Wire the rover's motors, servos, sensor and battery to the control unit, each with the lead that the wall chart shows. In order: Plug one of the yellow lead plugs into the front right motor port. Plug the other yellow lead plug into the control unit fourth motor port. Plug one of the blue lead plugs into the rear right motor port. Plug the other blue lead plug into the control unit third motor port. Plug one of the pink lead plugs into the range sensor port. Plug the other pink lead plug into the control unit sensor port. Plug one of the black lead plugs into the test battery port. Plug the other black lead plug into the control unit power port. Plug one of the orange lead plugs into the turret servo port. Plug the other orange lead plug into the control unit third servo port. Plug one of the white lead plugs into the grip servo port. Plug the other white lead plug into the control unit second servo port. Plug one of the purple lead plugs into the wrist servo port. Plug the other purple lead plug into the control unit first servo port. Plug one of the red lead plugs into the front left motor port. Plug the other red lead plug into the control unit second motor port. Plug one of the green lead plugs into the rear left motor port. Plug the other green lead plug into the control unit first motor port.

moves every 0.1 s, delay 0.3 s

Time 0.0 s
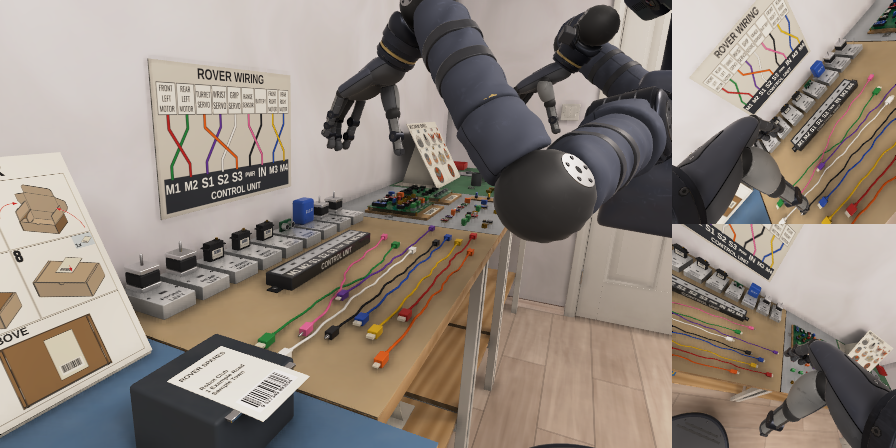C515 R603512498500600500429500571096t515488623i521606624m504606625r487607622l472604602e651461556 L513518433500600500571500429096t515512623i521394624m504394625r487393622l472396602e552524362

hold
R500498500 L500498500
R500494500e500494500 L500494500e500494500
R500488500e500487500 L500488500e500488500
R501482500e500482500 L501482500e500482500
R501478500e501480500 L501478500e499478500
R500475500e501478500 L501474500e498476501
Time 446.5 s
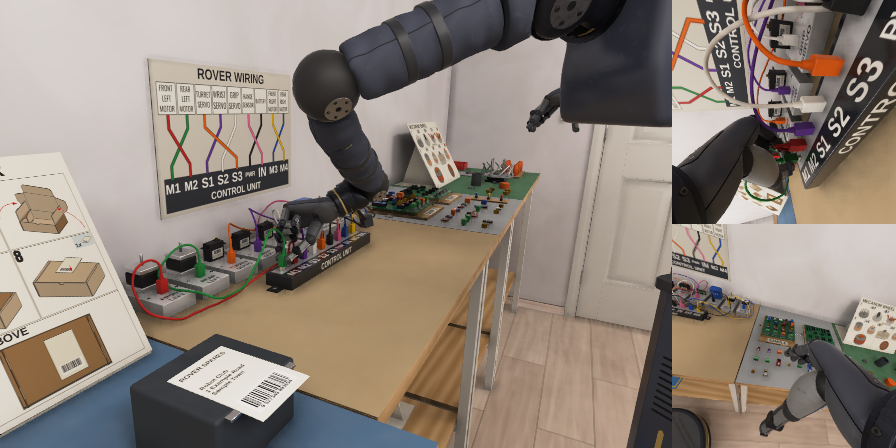C515 R646514560476594476428500569096t515488623i521606624m504606625r487607622l472604602e742464511 L475573456460567437588509453000t515464623i516444625m507455563r490457556l478458551e495496411

L500504497501500501500
L500505497501500501500
L500506497501500501500
L500506497500500501500
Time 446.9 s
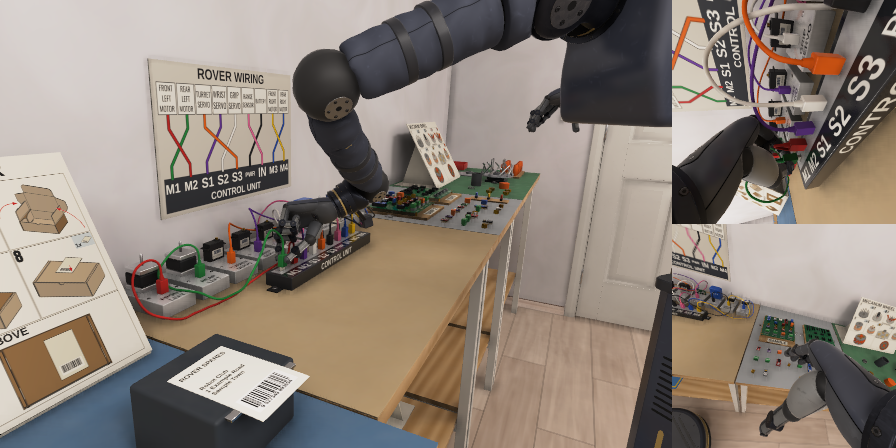C515 R646514560476594476428500569096t515488623i521606624m504606625r487607622l472604602e742464511 L475573455459567438588510453000t514464623i516444625m506455563r490457556l478458551e495496411

hold
hold
hold
L500505497500500500500
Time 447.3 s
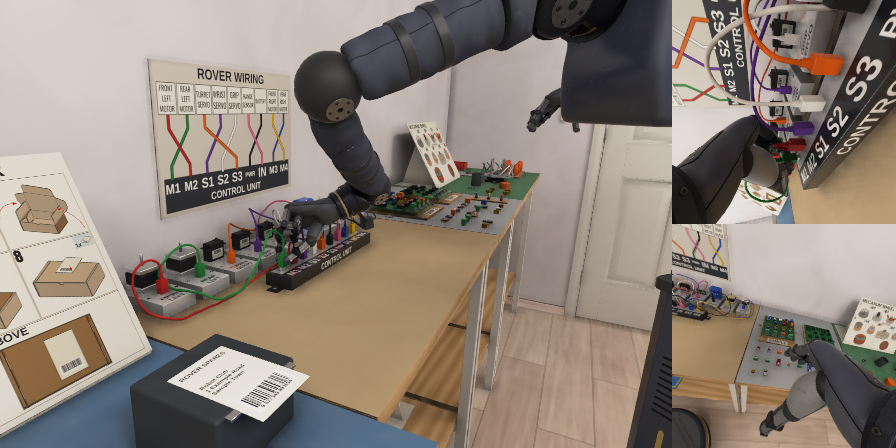C515 R646514560476594476428500569096t515488623i521606624m504606625r487607622l472604602e742464511 L476574455458567439587513453000t514464623i516444625m507455563r490457556l478458551e496497411

L500507496500499501500
L500508496500499501500
L500509496501499501500t508468484
L501510496501499501500
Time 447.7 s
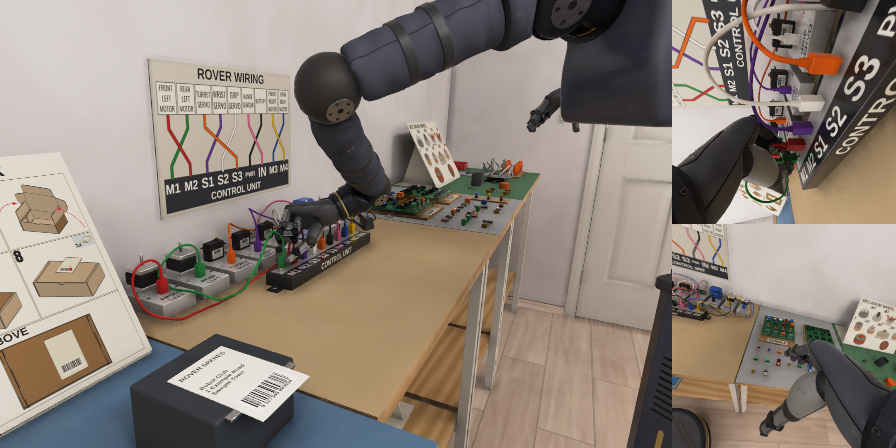C515 R646514560476594476428500569096t515488623i521606624m504606625r487607622l472604602e742464511 L476574455457567439587513453000t514464623i516444625m507455563r490457556l478458551e496497411

L501511496500499501500
hold
hold
hold
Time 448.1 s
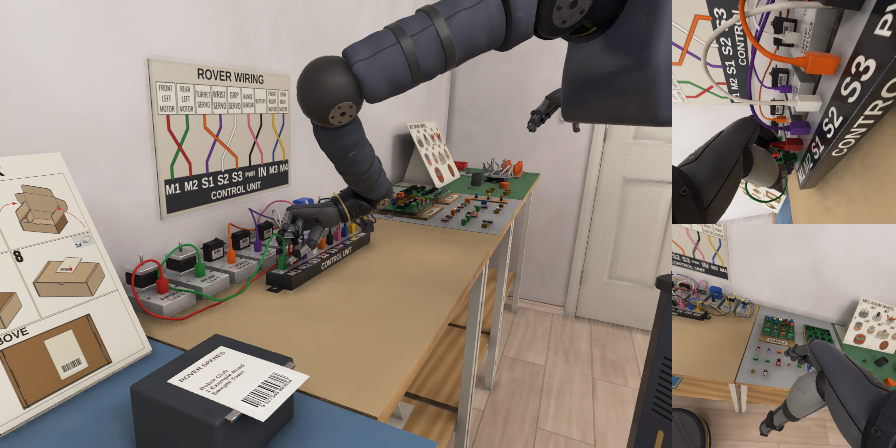C515 R646514560476594476428500569096t515488623i521606624m504606625r487607622l472604602e742464511 L476575455456566439588517455000t514463623i516443625m507455563r490457556l478458551e496499412

L501508496501499501500t510469485
L501510496501499502500
L501510496499499498500t506469485
L501510496497499494500
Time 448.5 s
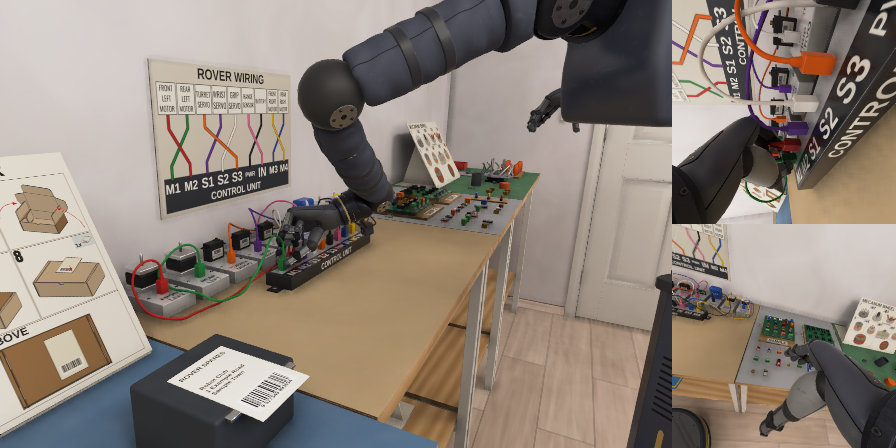C515 R646514560476594476428500569096t515488623i521606624m504606625r487607622l472604602e742464511 L476575455455566440588520456000t513463623i516443625m507455563r490457556l478458551e497500412

L500510496498499496500
L501509495500500500500t508470485i508537480
hold
hold
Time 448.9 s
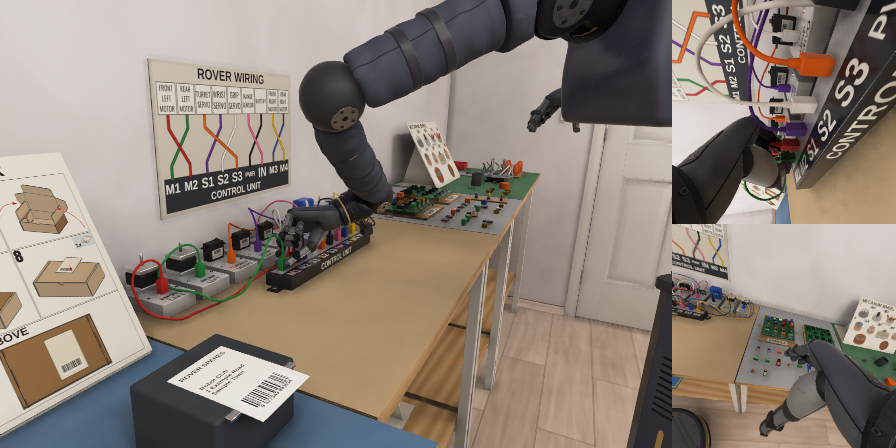C515 R646514560476594475428500569096t515488623i521606624m504606625r487607622l472604602e742464511 L476576455457566438589518457000t511461622i516442626m507455563r490457556l478458551e497500413

hold
L499507496498501496500t508474488i507535482m500500501l500500501
L499506498497502494500t507487495i504520491m500500502r500500503l500500503
L498505499496502493500t505504501i500502498m500500506r500503505l501502507
L497504500496502493500t504510502i499495499m500501506r500502505l501502504
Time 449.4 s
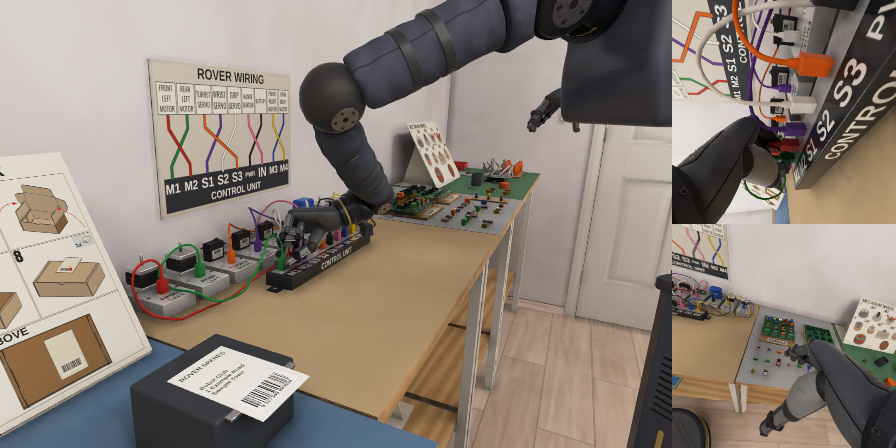C515 R646514560476594475428500569096t515488623i521606624m504606625r487607622l472604602e742464511 L476576455456566439588520457000t510460622i516441626m507455563r490457556l478458551e497500412

Lt504511502i498495500l501502505
L500499501499501498500t502509501i499495500m499500503r500500502
L503489503499500498500t503508501i500498500r500500502l500500502e496492501
L505476507500501496500t503505501m500500502r500500502l500500501e493485499
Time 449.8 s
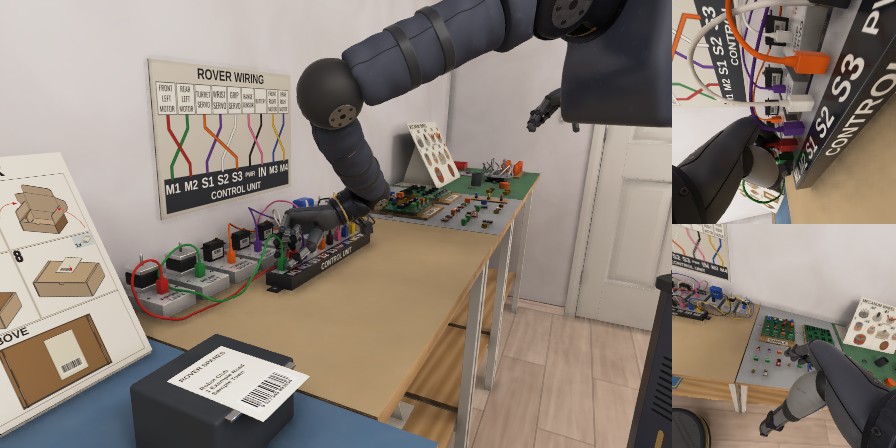C515 R646514560476594476428500569096t515488623i521606624m504606625r487607622l472604602e742464511 L475577455460567437588510454004t514466623i515438625m507456569r490460562l479460556e496499412

L507462510505505492500t500500501m500500502r500500502
L510453508510510487500t499497500m500500502r500500502
L515456497511519486500m500500502
L521464486510527488500
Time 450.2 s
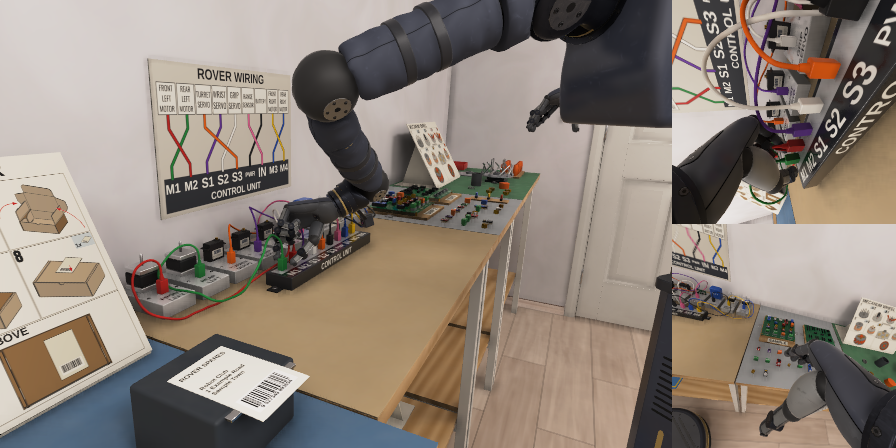C515 R646514560476594476428500569096t515488623i521606624m504606625r487607622l472604602e742464511 L477570457462569438588506452014t516475625i515435625m506456572r490460564l479461559e494492410

L525476478507533492500t500499500
L525485475504535495500
L523494474501536498500
L520500475501536501500
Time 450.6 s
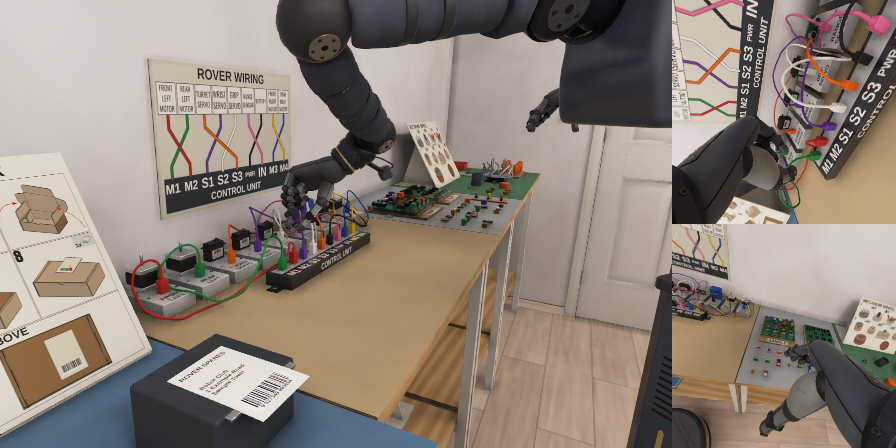C515 R646514560476594475428500569096t515488623i521606624m504606625r487607622l472604602e742464511 L484553456460583461569500428011t515472624i515435625m506456574r490460566l479461559e493468391

L517506475500536504500
L514510475499536506500
L511513477499533506500
L508513480499529506500
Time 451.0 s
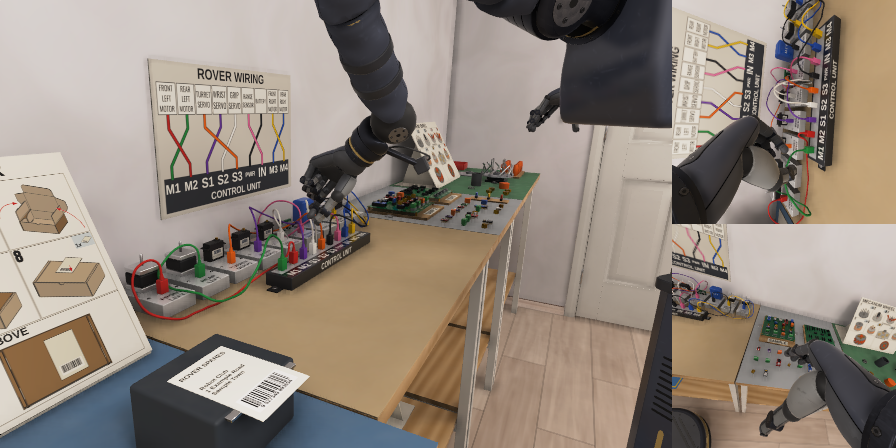C515 R646514560476594475428500569096t515488623i521606624m504606625r487607622l472604602e742464511 L491551448448584484531501405010t515471625i515435625m506456574r490460566l479461559e497451383

L506511484500522505500
L504507488500516503500
L503504494500509501500
hold
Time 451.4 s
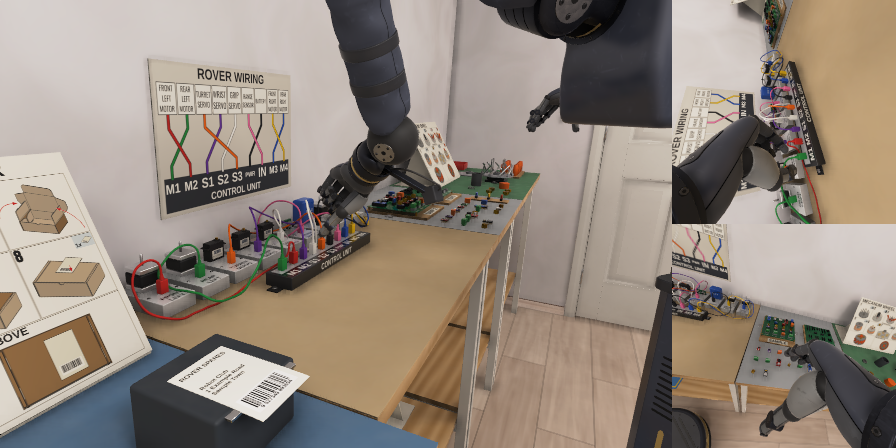C515 R646514560476594476428500569096t515488623i521606624m504606625r487607622l472604602e742464511 L496555440439578511483501401010t515471625i515435625m506456574r490460566l479461559e500445381

hold
hold
hold
L496502509500502502500t500501500i500499500
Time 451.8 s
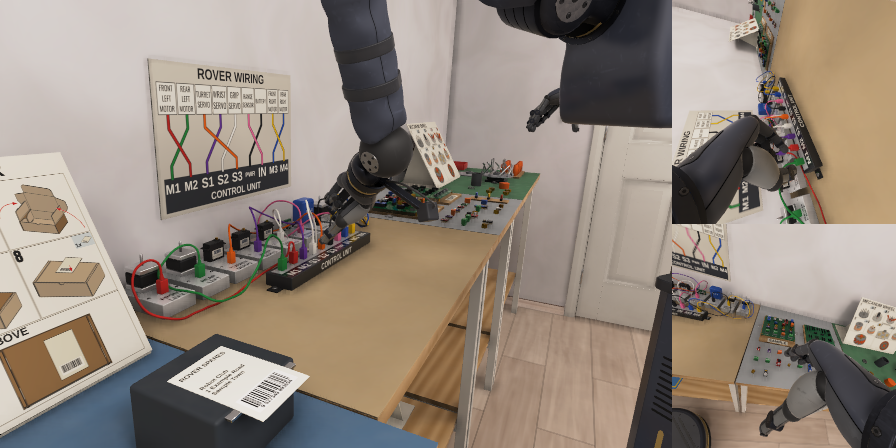C515 R646514560476594476428500569096t515488623i521606624m504606625r487607622l472604602e742464511 L497557437439577521468500405010t515471625i515435625m506456574r490460566l479461559e500444381

L492505520501505503500
L488508532501508504500
L484511538502509504500
L482514538502509504500
L481518532501508503500
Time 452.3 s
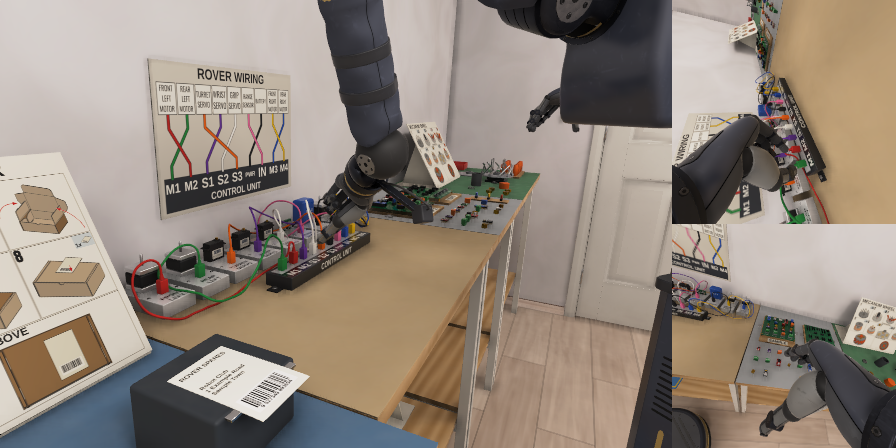C515 R646514560476594476428500569096t515488623i521606624m504606625r487607622l472604602e742464511 L496558441438575523465500406011t515472625i515434625m506456574r490460566l479461559e499447382

L483518522501504502500
L486517512
L492510505
L498503501
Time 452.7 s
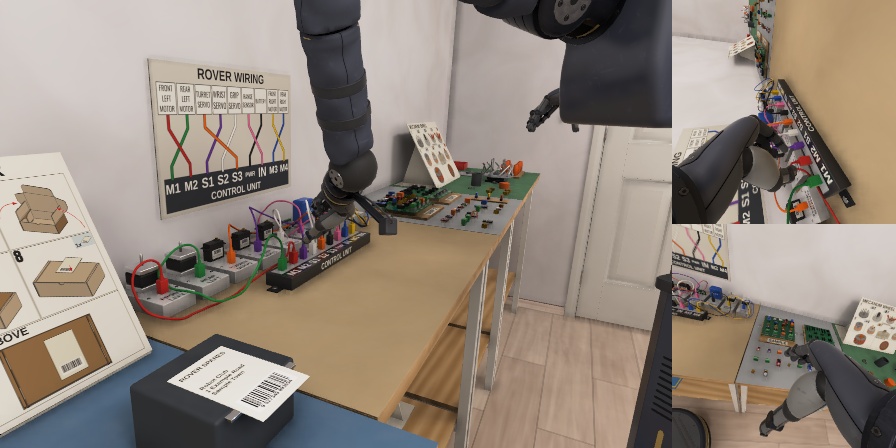C515 R646514560476594476428500569096t515488623i521606624m504606625r487607622l472604602e742464511 L488564457438571532454500411012t515472625i515434625m506456574r490460566l479461559e496457385

hold
hold
hold
hold
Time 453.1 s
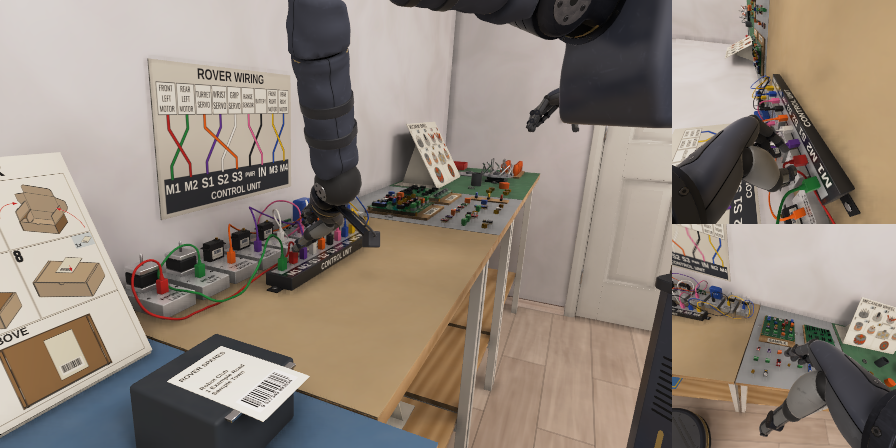C515 R646514560476594476428500569096t515488623i521606624m504606625r487607622l472604602e742464511 L484568460437571533453500412012t515472625i515434625m506456574r490460566l479461559e495462387

L495506502
L490512505
L489514507
L491512505
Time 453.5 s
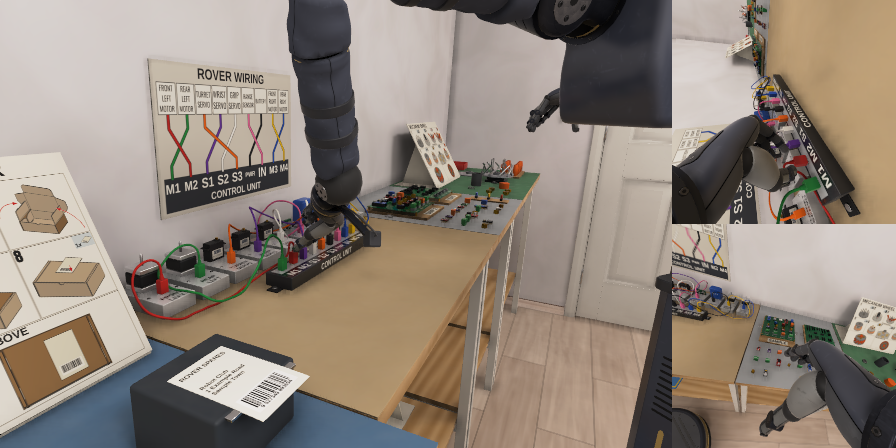C515 R646514560476594476428500569096t515488623i521606624m504606625r487607622l472604602e742464511 L485568460437571533453500412012t515472625i515434625m506456574r490460566l479461559e495462387

L495507503
hold
hold
Li499498501
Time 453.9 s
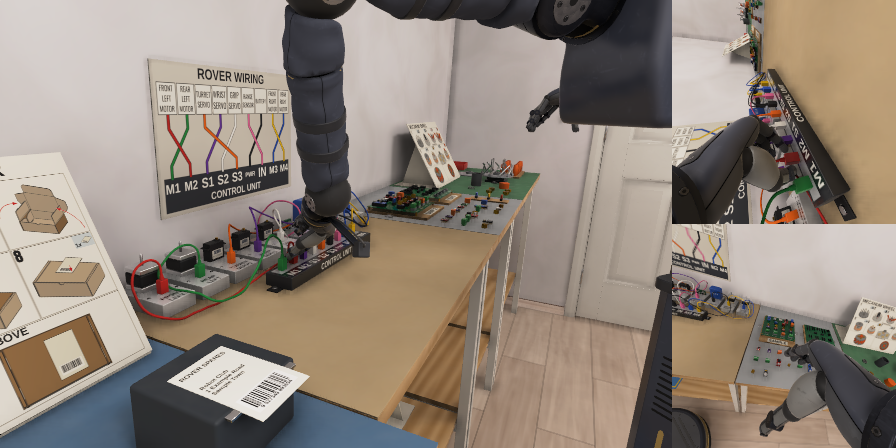C515 R646514560476594476428500569096t515488623i521606624m504606625r487607622l472604602e742464511 L480574462438571533453500412011t515472625i516435625m506456574r490460566l479461559e494467389

hold
hold
Lt500494500i501505500
hold
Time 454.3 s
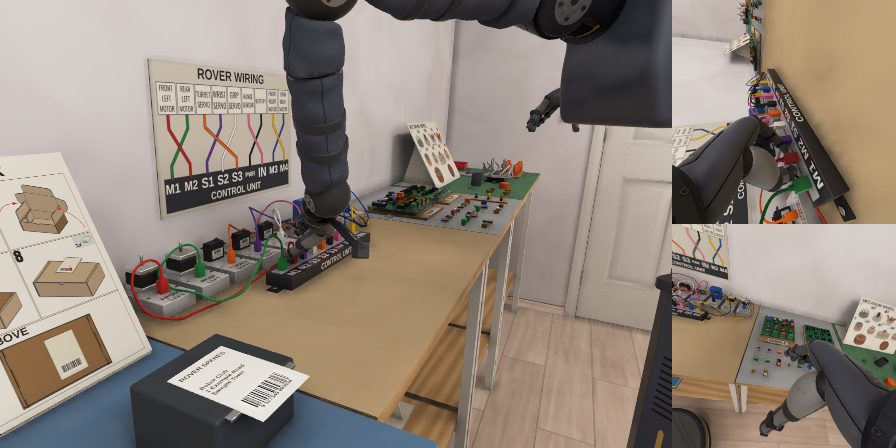C515 R646514560476594476428500569096t515488623i521606624m504606625r487607622l472604602e742464511 L480574463438571533453500412011t515472625i515435626m506456574r490460566l479461559e494468389

Lt500494500i501506500
Lt500495500i500502500
Lt500495498i500505498
Lt500489496i501512496m500501498r500500498l500500498
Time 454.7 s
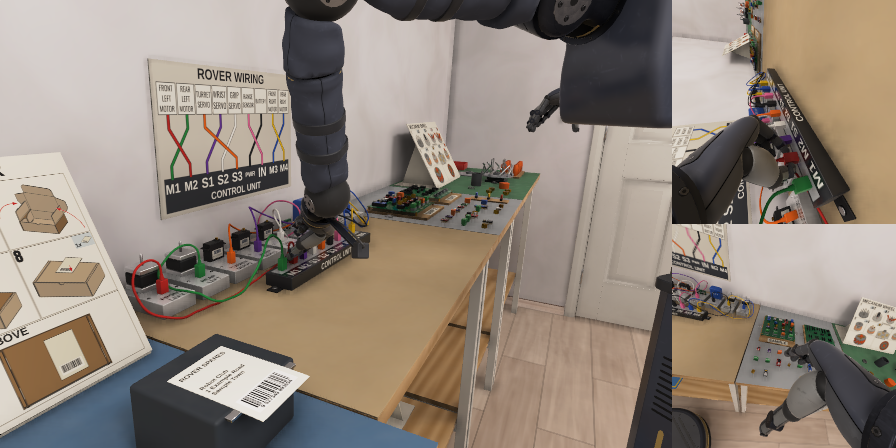C515 R646514560476594476428500569096t515488623i521606624m504606625r487607622l472604602e742464511 L480574463437571533453500412005t515468625i516439626m506456574r490460566l479461559e494468389

Lt501484494i503517494m500500497r500500497l501500497
Lt501483495m500500497r500500497
Lt501484495m500500497r500500497l501499497
Lm500500497r500500497
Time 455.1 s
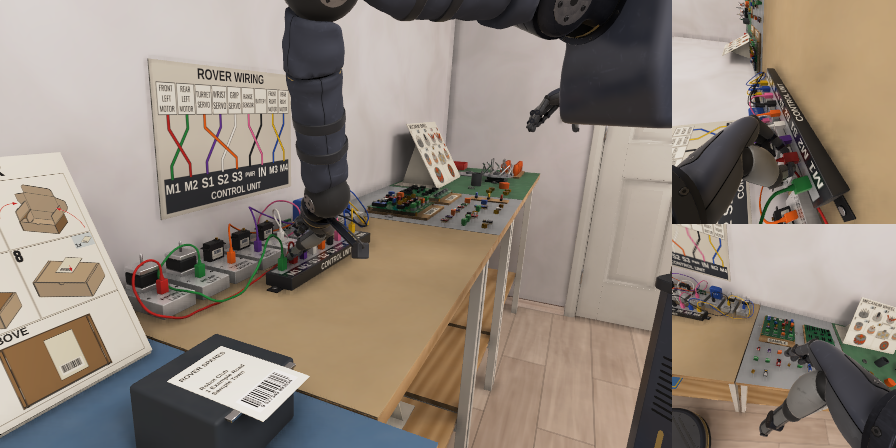C515 R646514560476594476428500569096t515488623i521606624m504606625r487607622l472604602e742464511 L480574463438571533453500412003t515466624i516440625m506456573r490460565l479461558e494468389

Lm500500497r500500497l500500498
Lm500500497r500499497l500500498
hold
Lm500500497r500499497l500499498
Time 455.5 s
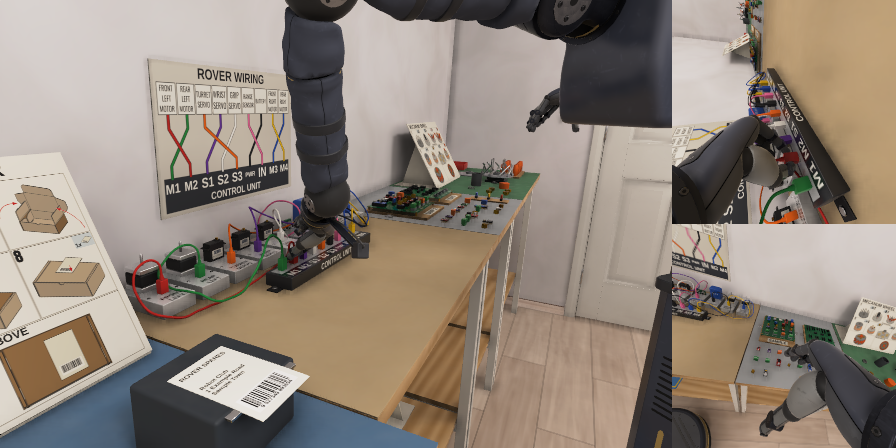C515 R646514560476594476428500569096t515488623i521606624m504606625r487607622l472604602e742464511 L480574463437571533453500412003t515466624i517440626m507456568r490459559l479460554e494468389

hold
Lm500500497r500499498
Lm500499498l500499499
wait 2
Lt502475491i503525490r499499500
L500501499t504465483i506535482
L499502499501500499500t504464482i505536480
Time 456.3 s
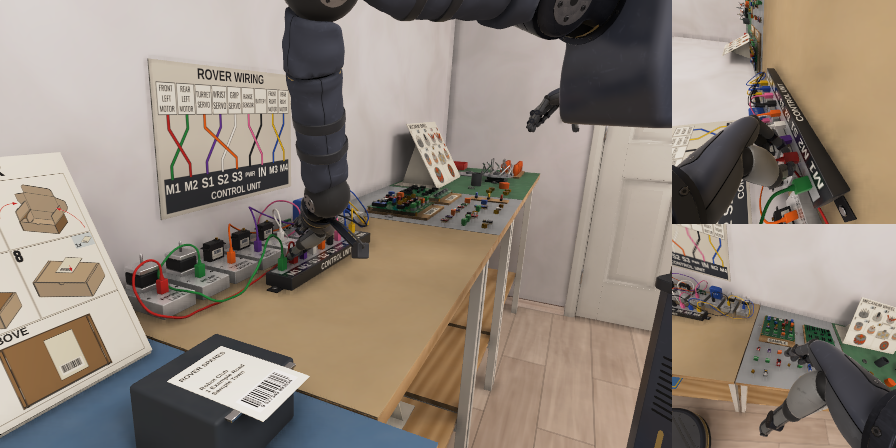C515 R646514560476594476428500569096t515488623i521606624m504606625r487607622l472604602e742464511 L480574463437571533453500412003t515466624i517440626m507455563r490458556l478459551e494468389

L499503498502499499500
L498504498503499499500
L498506498502499498500
L498507497502499498500
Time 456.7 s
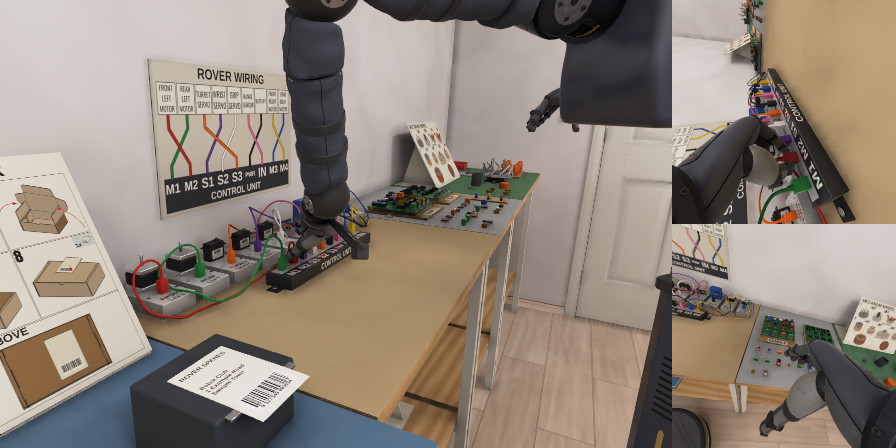C515 R646514560476594476428500569096t515488623i521606624m504606625r487607622l472604602e742464511 L480574463438571534454502411002t514464624i516440626m507455563r490457556l478458551e494468389

L497509496503498498500
L497510496503498498500
L496510496502498498500
L496510496503499497500
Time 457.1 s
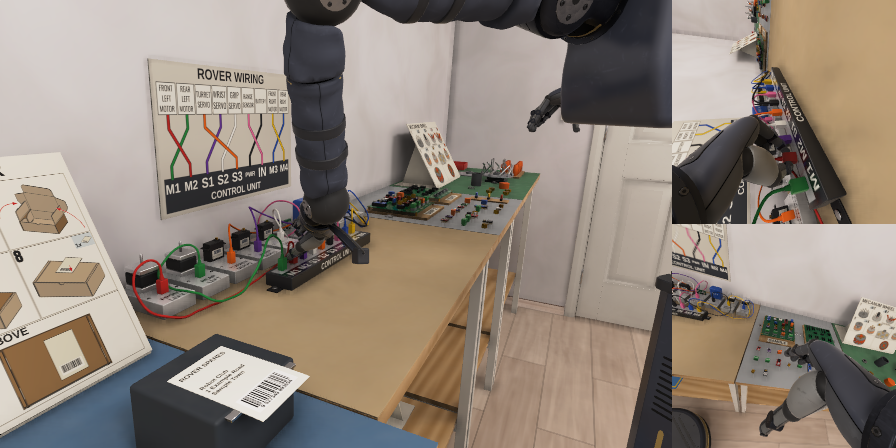C515 R647514560476594476428500569096t515488623i521606624m504606625r487607622l472604602e742464511 L480575462439570537455508411001t512463624i516440626m507455563r490457556l478458551e494470390

L495510496504499497500
L496510497499499500500
L496509498492500503500
L496508499494500501500
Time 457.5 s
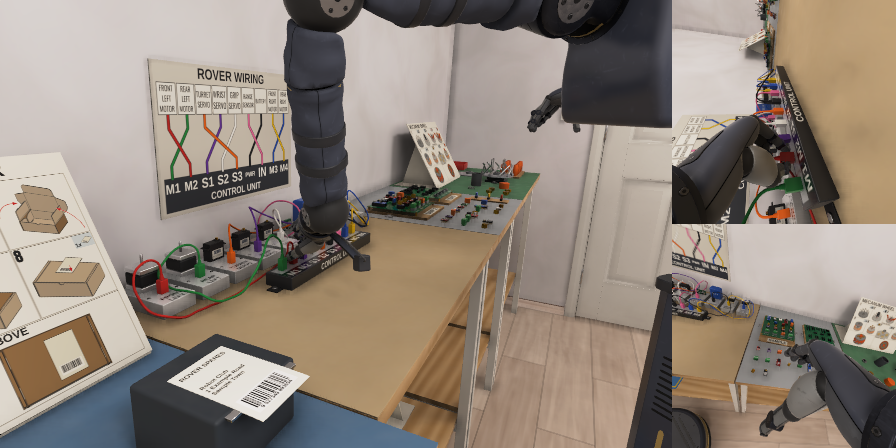C515 R647514560476594476428500569096t515488623i521606624m504606625r487607622l472604602e742464511 L480576462440569540457514411000t509462623i516439626m507455563r490457556l478458551e494471390

L496508498500500498500
hold
hold
hold
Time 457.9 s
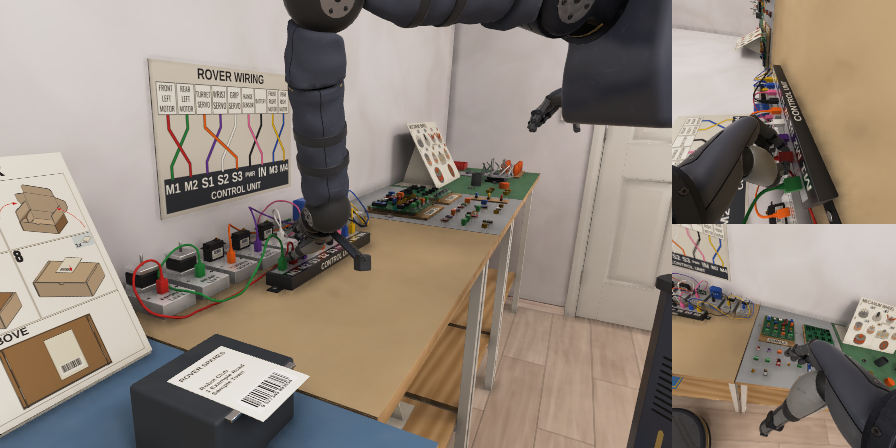C515 R647514560476594476428500569096t515488623i521606624m504606625r487607622l472604602e742464511 L480576462439570537457510410000t508461622i516438626m507455563r490457556l478458551e494471390

L497507499496501501500t511469485
L498506501494502502500t509478491i504529487m500500502r500501502l500501501
L499505502493502502500t508496499i501511496m500501503r501503504l500501503
L499504502494503502500t507509502i499498499m500501509r500502508l501503506
L499504502496502501500t506510501i498496499m500501505r500501507l501502506
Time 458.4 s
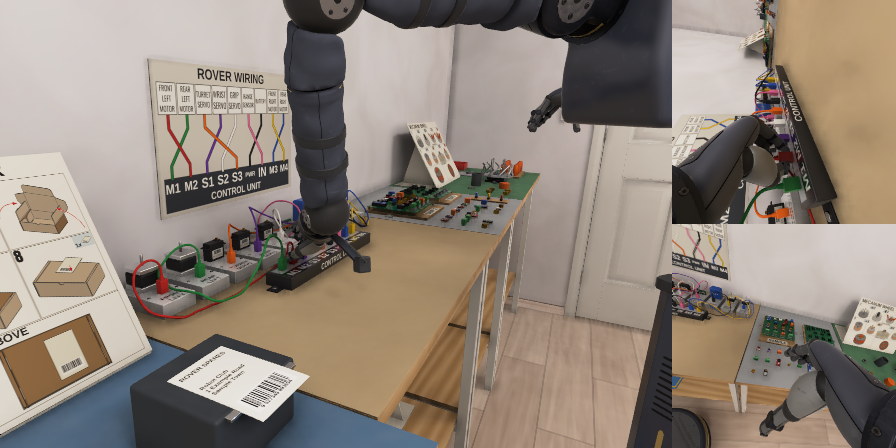C515 R647514560476594476428500569096t515488623i521606624m504606625r487607622l472604602e742464511 L480576462439569538456510411000t508461622i516438626m507455563r490457556l478458551e494471390

L500501501t505508501i499495500
L507492496498501500500t503507501m500500502r500500502
L514483492498501501500t503506501i499496500l500500501
L520473489498501501500t500501500i500499500r500500501
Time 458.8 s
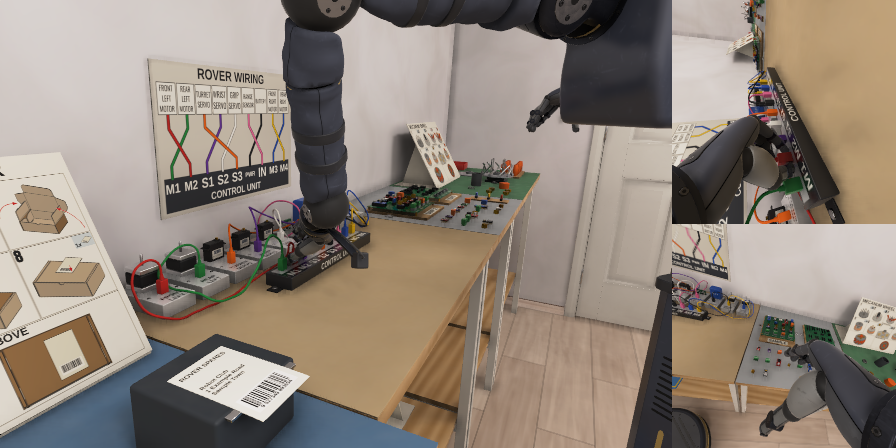C515 R646514560476594476428500569096t515488623i521606624m504606625r487607622l472604602e742464511 L480577462438570535454503411007t514469624i515437625m507456570r490460564l479461558e494470390

L526467486t499498500i500501500m499500502
L532461484499499500500
L536459483500498500500t499498500m500500502e511463485
L538464487500494500500m500500501
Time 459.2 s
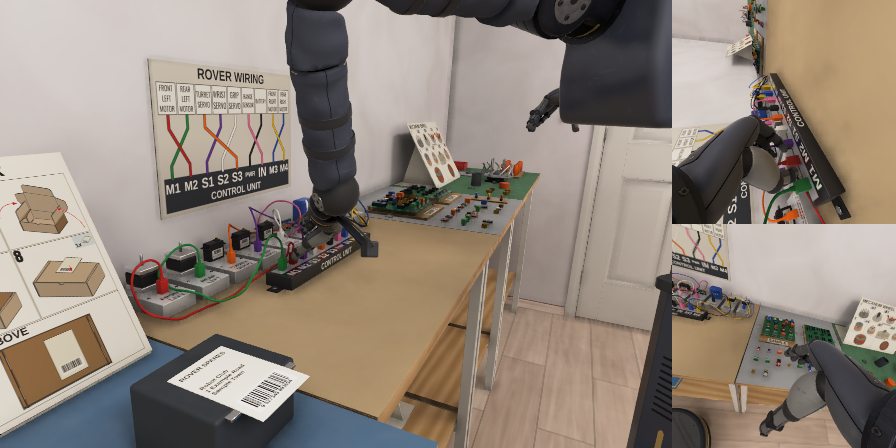C515 R646514560476594476428500569096t515488623i521606624m504606625r487607622l472604602e742464511 L486568459438571534453501412014t516474624i515434625m507456572r490460566l478461559e495460386

L537472493500491500500
L531482497500490500500
L523489500500490500500
L512495501
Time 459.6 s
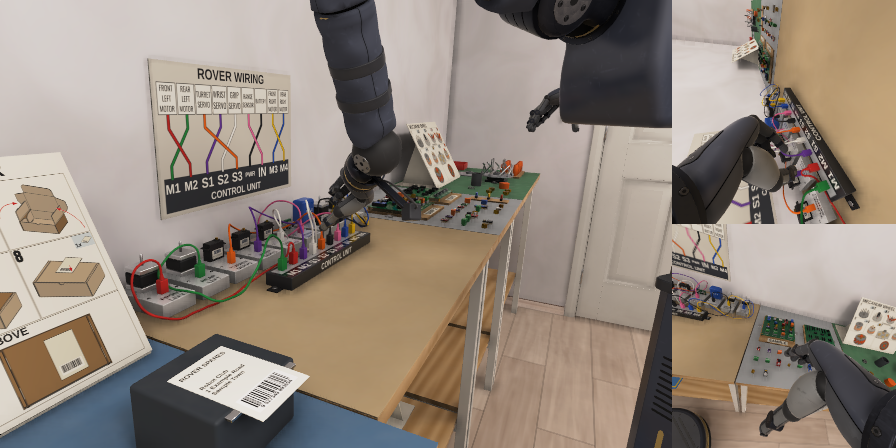C515 R646514560476594476428500569096t515488623i521606624m504606625r487607622l472604602e742464511 L500554453436571531457500410011t515472624i515434625m506457574r490460566l478461559e498449382

L504499500500498500500
hold
hold
hold
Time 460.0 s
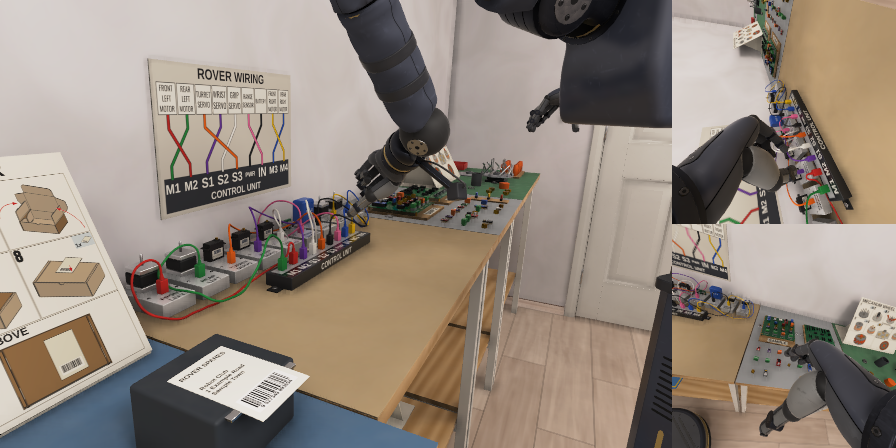C515 R646514560476594475428500569096t515488623i521606624m504606625r487607622l472604602e742464511 L510548452433571522469500405011t515472624i515434625m506457574r490460566l478461559e498450382

hold
hold
hold
L500500501
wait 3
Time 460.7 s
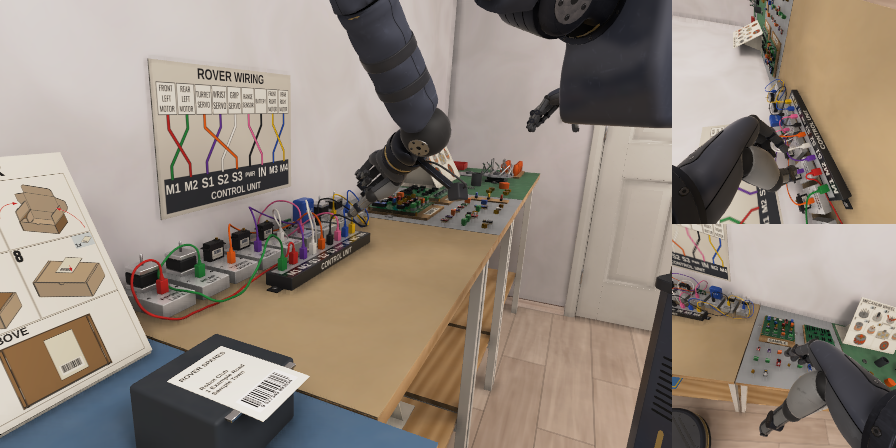C515 R646514560476594476428500569096t515488623i521606624m504606625r487607622l472604602e742464511 L510548452433571522469500405011t515472624i515434625m506457574r490460566l478461559e498450382

hold
hold
hold
hold
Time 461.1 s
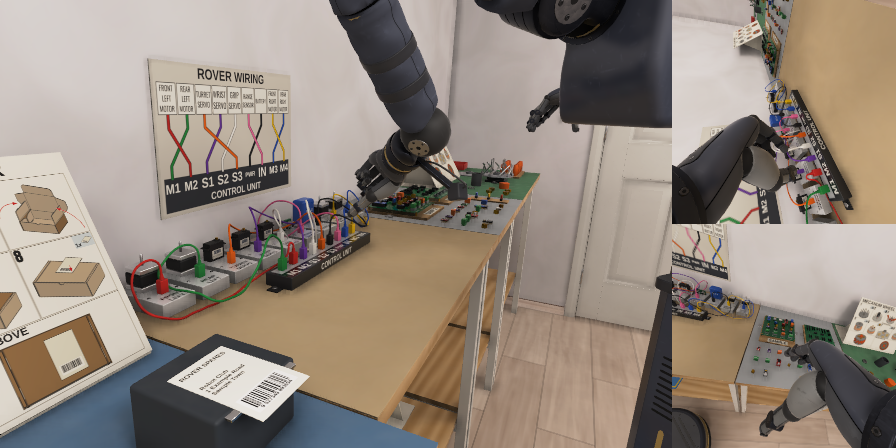C515 R646514560476594476428500569096t515488623i521606624m504606625r487607622l472604602e742464511 L510548452433571522469500405011t515472624i515434625m506457574r490460566l478461559e498450382

hold
hold
hold
hold
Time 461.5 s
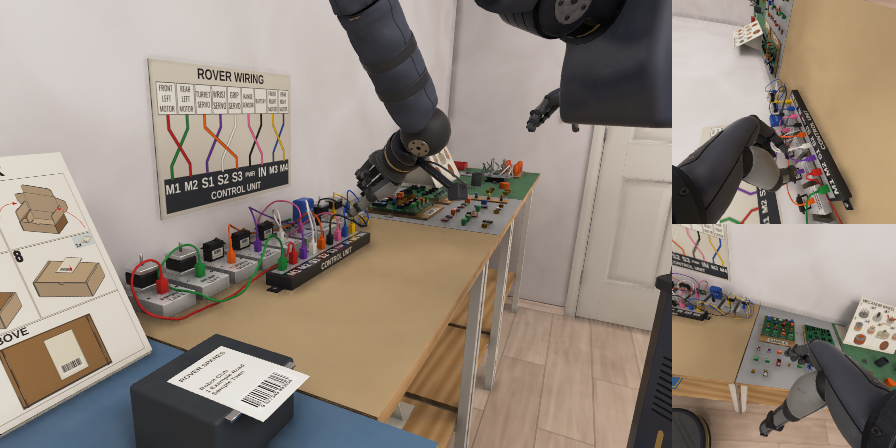C515 R646514560476594476428500569096t515488623i521606624m504606625r487607622l472604602e742464511 L510548452433571522469500405011t515472624i515434625m506457574r490460566l478461559e498450382

done
